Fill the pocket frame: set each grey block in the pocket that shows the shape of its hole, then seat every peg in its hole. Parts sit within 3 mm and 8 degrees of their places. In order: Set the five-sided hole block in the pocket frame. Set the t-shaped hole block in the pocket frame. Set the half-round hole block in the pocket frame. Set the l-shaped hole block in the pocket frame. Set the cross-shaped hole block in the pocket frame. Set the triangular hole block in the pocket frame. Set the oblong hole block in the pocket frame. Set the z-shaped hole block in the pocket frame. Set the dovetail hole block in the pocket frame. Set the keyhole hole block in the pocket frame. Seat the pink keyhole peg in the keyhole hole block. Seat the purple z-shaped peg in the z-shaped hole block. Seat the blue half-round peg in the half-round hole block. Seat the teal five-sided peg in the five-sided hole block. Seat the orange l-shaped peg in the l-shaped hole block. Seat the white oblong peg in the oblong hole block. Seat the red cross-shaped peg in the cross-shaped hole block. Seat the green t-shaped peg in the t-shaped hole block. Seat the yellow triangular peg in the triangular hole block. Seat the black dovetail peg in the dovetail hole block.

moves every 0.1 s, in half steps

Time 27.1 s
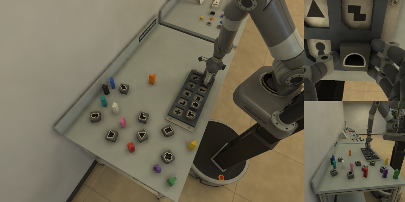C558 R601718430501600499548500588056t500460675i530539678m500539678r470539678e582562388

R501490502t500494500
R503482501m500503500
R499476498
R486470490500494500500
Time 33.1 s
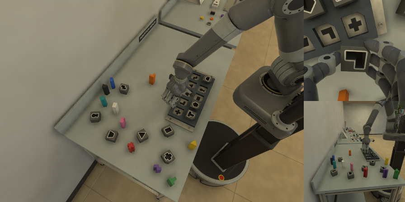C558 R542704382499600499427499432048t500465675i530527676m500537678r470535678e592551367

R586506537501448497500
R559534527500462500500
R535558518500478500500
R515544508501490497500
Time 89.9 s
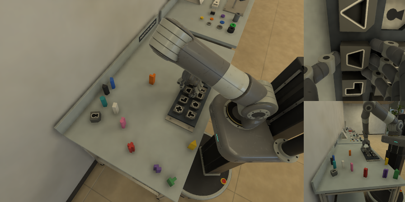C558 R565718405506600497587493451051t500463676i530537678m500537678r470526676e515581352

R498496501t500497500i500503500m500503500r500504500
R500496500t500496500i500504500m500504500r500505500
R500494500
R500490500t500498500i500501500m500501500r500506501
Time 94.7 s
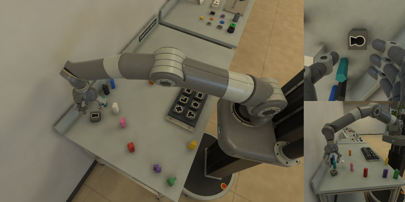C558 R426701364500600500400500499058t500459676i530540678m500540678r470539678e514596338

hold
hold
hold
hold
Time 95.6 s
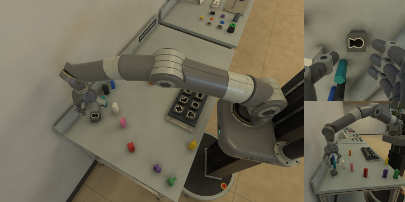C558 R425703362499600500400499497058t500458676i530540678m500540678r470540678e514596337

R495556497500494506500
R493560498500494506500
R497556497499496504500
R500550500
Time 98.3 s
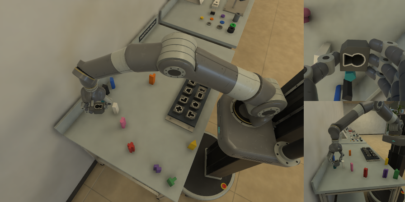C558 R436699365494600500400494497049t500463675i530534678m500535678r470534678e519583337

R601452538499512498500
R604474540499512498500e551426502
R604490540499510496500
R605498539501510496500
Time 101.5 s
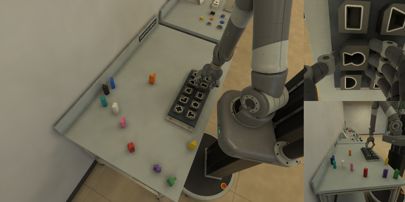C558 R591712412496600502412495548049t500463675i530534678m500535678r470534678e584548384

R506502506498504501500
R509502508
R508504506498504501500
R505508503
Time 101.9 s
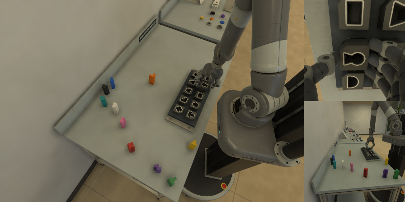C558 R593713413495600501414495551049t500463675i530534678m500535678r470534678e584549386

R500510500
R498510501
R498510501
R500512500
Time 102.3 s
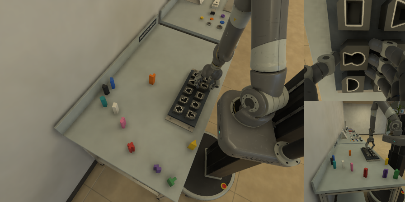C558 R592716413495600501414496551049t500463675i530534678m500535678r470534678e585551389

R500512500
R500510500
R500510500
R500508500
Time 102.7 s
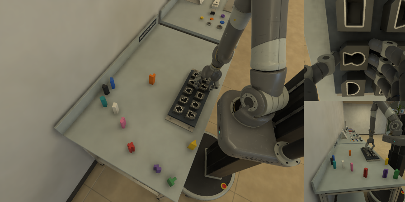C558 R592718413495600501414495551048t500463675i530534678m500535678r470533678e587553392

hold
R500500500
Rt500518495i500493499r500492498
hold
hold
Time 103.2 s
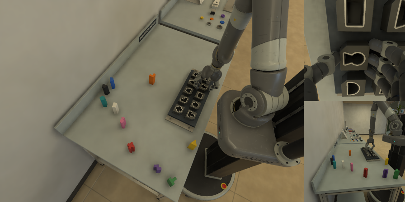C558 R593718413495600501414495551048t500463675i530534678m500535678r470534678e588553392

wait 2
Rt500509498i500496499m500494499r500496499
R500498500t500499500i500499500m500499500r500499500
Rt500498500i500502500m500502500r500501500
R500496500t500498500i500503500m500503500r500503500
Rt500498500i500504500m500504500r500504500
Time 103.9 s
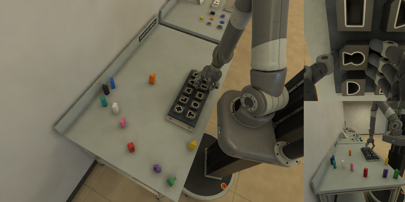C558 R593717413495600501414495551053t500460676i530536678m500536678r470535678e587552391

R501496497
R501494497
R500490500i500501500m500502500r500502500
R500484500i500501500m500501500
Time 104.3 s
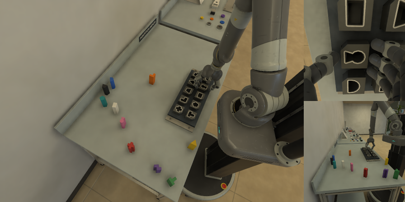C558 R593716413495600501414495551057t500459676i530538678m500539678r470538678e586551390

R498474501
R487452500t500499500e480468446
R471434495e483456422
R445430486500500500500e485456410
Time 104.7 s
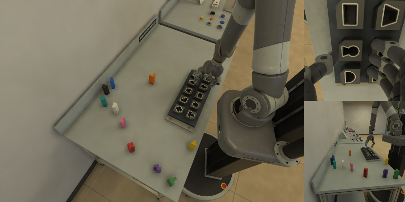C558 R590706413495600501414495551057t500459676i530539678m500540678r470539678e583545378

R422438479e491464415
R412464468e488478437
R410490458
R421500450
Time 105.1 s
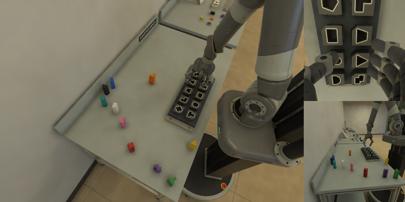C558 R571697406495600501414495551058t500459676i530539678m500540678r470539678e580539363

R438500451
R458500461
R475500476
R489498491
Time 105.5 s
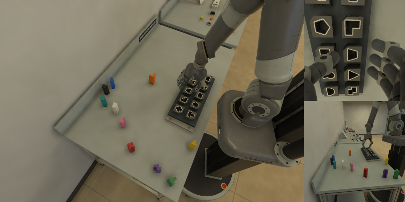C558 R561698398495600501414495551058t500459676i530539678m500540678r470539678e576539358

hold
R500500500
hold
R500500500i500501500r500501500
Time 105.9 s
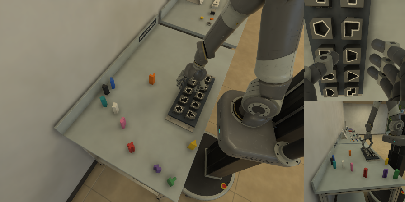C558 R561697397495600501414495551058t500459676i530539678m500540678r470539678e576538358

Rt500492503i500512502m500507502r500514503
Rt500476506i500537502m500524504r500540502
Rt500460503i500565491m500535502r500563492
Rt500456498i500572477m500542498r500570477
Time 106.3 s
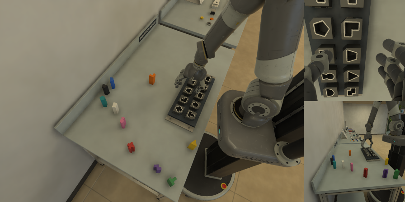C558 R561697397495600501414495551097t500439681i530573681m500560682r470575681e576538358

Rt500471496i500550478m500531496r500546479
Rt500484496i500524486r500523486
Rt500491497i500508493m500506498r500509492
Rt500495498i500503497
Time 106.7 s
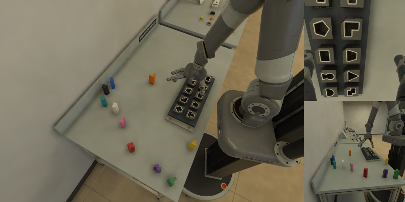C558 R561697397495600501414495551152t500410677i530622659m500590679r470623659e576538358

R497494499500498500500t500501499m500496500
R485464492500492500500t500512500m500488500
R470434485500482500500e550472441
R441446469499464498500t500510499m500490499e536482455
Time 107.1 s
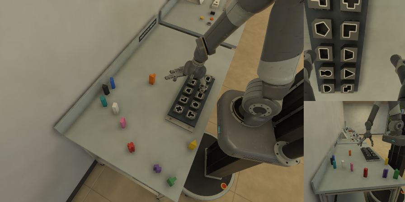C558 R557690396494600501411495544140t500417677i530625657m500580679r470619662e582535350

R410480456499448498500t500508499m500490499
R386500449499436496500t500507499m500489499
R380502443501432497500t500506500m500488500
R383502438500432500500t500507500m500488500
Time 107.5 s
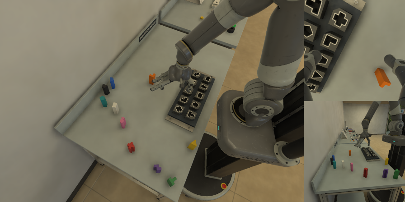C558 R535687385497600499400497500119t500425676i530625657m500567678r470619662e576536346

R385506439500432500500t500507500m500487501
R382516442500432500500t500508499m500488500
R382524442500432500500t500508499m500488500
R384528441500432500500t500509500m500488500
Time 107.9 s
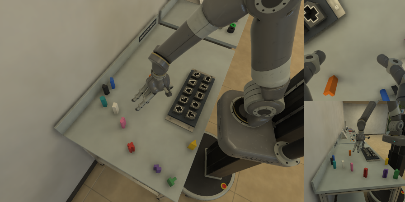C558 R509691372499600499414499450096t500434676i530625657m500553678r470619662e562542345

R384530441500432500500t500509500m500488500
R382530442501432502500t500510500m500488500
R384530441501432502500t500510500m500488500
R393528445501438502500t500510500m500495500
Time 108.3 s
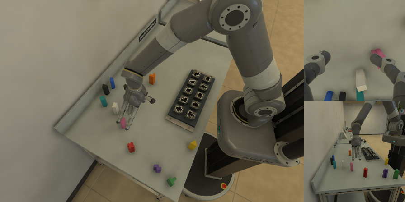C558 R483697359501600499451500413072t500444676i530625657m500539678r470619662e545553345

R404524452501444502500t500511500m500495500
R429518464501458502500t500512500m500496500
R457512478501474502500t500512500
R480504490t500512500m500498500
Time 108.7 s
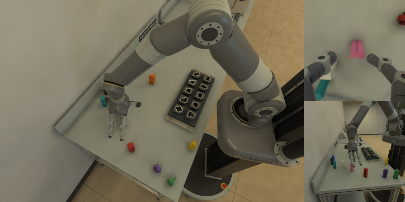C558 R467702350502600500482501402055t500456676i530625657m500534678r470619662e535562344

R493500498499498503500t500503500i500499501m500494499r500505496
Rt500502500i500501500m500500499r500506495
Rt500503499i500500501m500497499
Rt500502500m500503501
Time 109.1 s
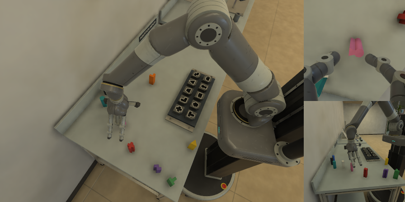C558 R466702350501600500483500401047t500461676i530625656m500531677r470624658e535562345

R499510498501506502500t500503500m500498500r500501499
R498522494501512502500t500507499i500495504m500491498r500497503
R498534494501510502500t500502500i500501499m500501500r500500499e482516485
R497538497501506502500r500501499e480520490
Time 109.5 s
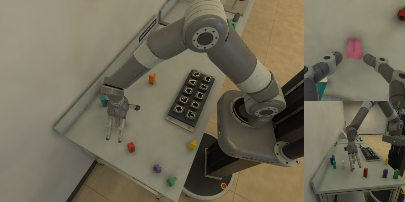C558 R466706349500600500477500403038t500466675i530622659m500527677r470623659e533564343

R499532498r500502498
R500524500500502500500
R500512500
R500504500
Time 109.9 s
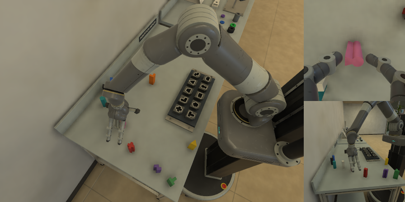C558 R466712349500600500475500403044t500465676i530624657m500532678r470625657e530567343

hold
hold
Rt500506500m500494500
Rt500512500m500488500
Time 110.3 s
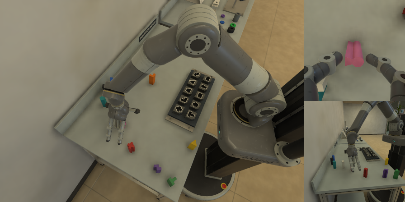C558 R466712349499600500475500403043t500466676i530625657m500532678r470625657e530567343

hold
Rt500503499i500499501m500496499r500499501
Rt500506498i500494505m500489496r500494505
Rt500511496i500493506m500480492r500493506
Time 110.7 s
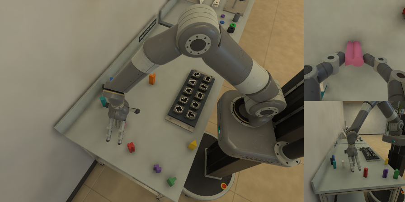C558 R466712349499600500475500403030t500472676i530623658m500525678r470623658e530567343

R503494503500502500500t500513495i500492506m500479492r500492506
R511478509500506500500t500515495i500492506m500479492r500492506
R523456520500514500500i500492506r500492506
R539426536500526500500t500514496i500492505r500492505
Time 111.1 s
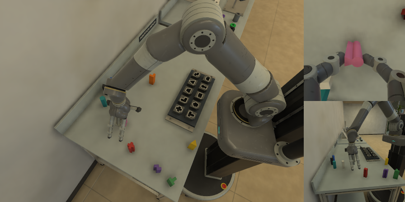C558 R468707351499600500470500405028t500473675i530614666m500524677r470614666e534563343

R554418548500534500500i500492505r500492505
R562438553500536500500i500492505r500492505
R565464557499538498500i500492505r500492505
R566486558499538498500i500492505r500492505
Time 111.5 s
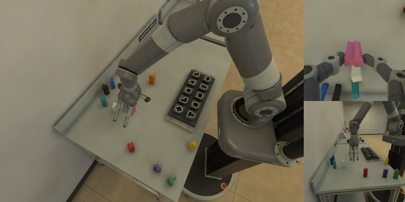C558 R481693362499600501445500416028t500473675i530604672m500524677r470604672e547551345

R571498561499538498500i500492504r500492504
R574500560499538498500
R577500561500538500500
R581500562499538498500i500497501r500497501
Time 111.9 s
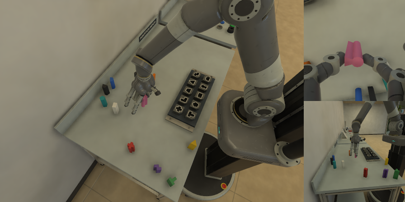C558 R497693376499600500423499436028t500473675i530597675m500524677r470597675e554547349

R588500562501538497500
R592500562502538499500
R595500559500538500500
R602498559499538498500
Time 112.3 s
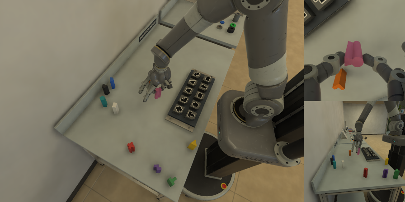C558 R518693389499600501408499461028t500473675i530594676m500524677r470594676e562543353

R605500556499538498500
R608500553500538500500
R613500549501538497500e535490512
R614500545501538497500e533490512
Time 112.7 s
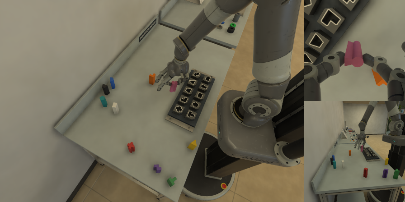C558 R542693401499600501400500490028t500473675i530594676m500524677r470594676e571540357

R614500540500538500500e535490516
R617500537500538500500e537492515
R618500531499538498500
R613500524501538497500
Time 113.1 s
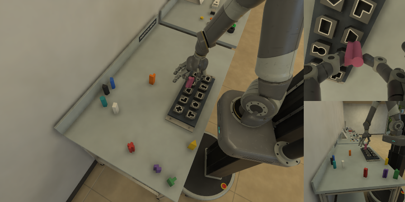C558 R568693409499600500402499520028t500473675i530594676m500524677r470594676e580538361

R604500521501536497500
R594502517499532498500
R576506515499528498500
R551520508501520497500
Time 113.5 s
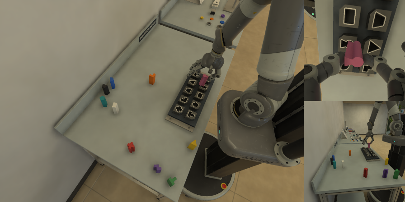C558 R589693413499600500410499544028t500473675i530594676m500524677r470594676e586538365

R527524504501510497500
R511514501
R502504499
R499500498500500500500
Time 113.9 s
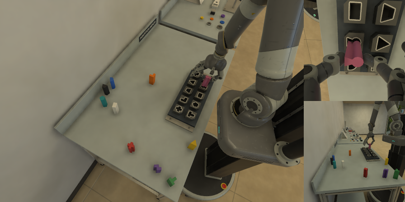C558 R592697414500600501412500548028t500473675i530594676m500524677r470594676e586540369

hold
hold
R499504498500502500500
R501508496
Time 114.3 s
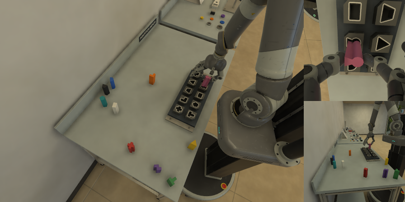C558 R592697414500600501413500549028t500473675i530594676m500524677r470594676e586540369

R499510498499502498500
R500510500
R499510498
R501510497
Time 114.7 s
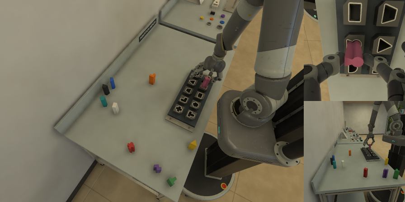C558 R592700413501600500413501549028t500473675i530594676m500524677r470594676e585541371

R500510500
R498512501
R500512500
R502510499
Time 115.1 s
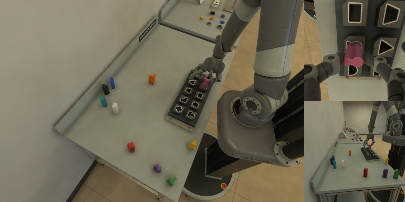C558 R592702413501600500413501549028t500473675i530594676m500524677r470594676e584542374

R500510500501500502500
R500510500
R500510500
R500512500
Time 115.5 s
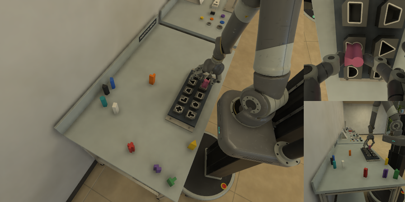C558 R592705413500600500413500549028t500473675i530594676m500524677r470594676e585544377

R500512500
R500510500
R500508500
R500500500
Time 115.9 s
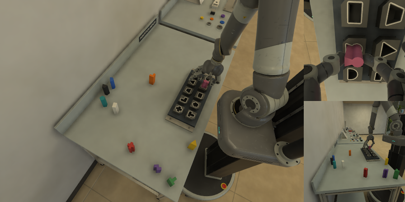C558 R592707413500600500413500549028t500473675i530594676m500524677r470594676e585545379

hold
hold
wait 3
Rm500480494
Rt500506498m500490497
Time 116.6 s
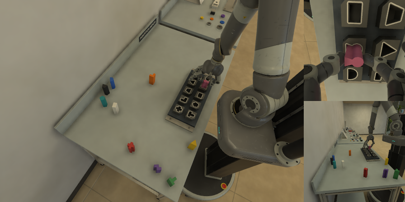C558 R592706413500600500413500549028t500473675i530594676m500524677r470594676e585545379

R500498500t500499500m500499500
Rt500498500m500501500
R500496500t500497500m500503500
Rt500497500m500503500
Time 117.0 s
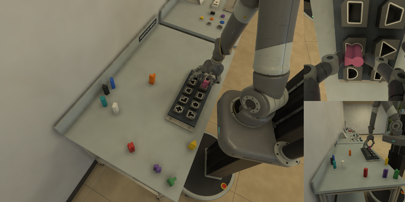C558 R592706413500600500413500549034t500470676i530594676m500527678r470594676e585544379

R500494500t500497500
R500490500i500507497m500502500r500507497
R499484498i500516491m500502500r500518490
R499476498t500499500i500517491m500502500r500520489
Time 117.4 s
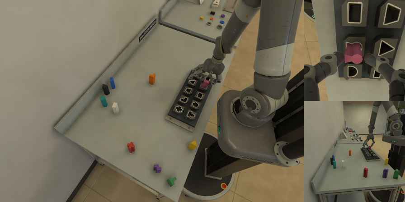C558 R592703413500600501413500549038t500468676i530604672m500529678r470605671e585543376

R500472500i500516490r500519488
R494470500500496500500t500499500i500514490m500501500r500514490
R482470497497490499500i500512491r500509492
R467482496499480498500i500509493
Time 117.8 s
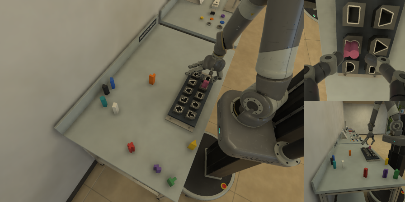C558 R589696413500600500410500544040t500467676i530622660m500530678r470621660e586540369

R451496493500472500500i500505496r500503497
R439500488500468500500r500503497
R432500486500466500500i500501499r500503497
R429500481500466500500r500503497
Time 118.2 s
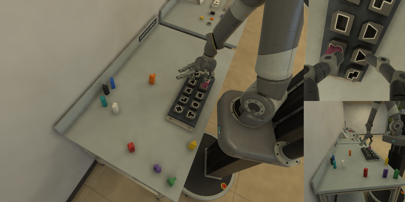C558 R576696410501600501402501521040t500467676i530624658m500531678r470618662e582539365

R424500474498468501500r500503497
R419500470498468501500r500507494
R414500463501468502500i500502498r500507494
R411500453501466502500
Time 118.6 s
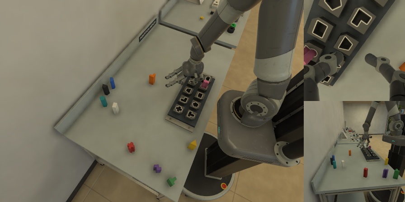C558 R557697403501600500400501496040t500467676i530623659m500531678r470623659e576540361

R410500445500466500500
R409500435498468501500
R408500425499468503500
R411498416499466503500
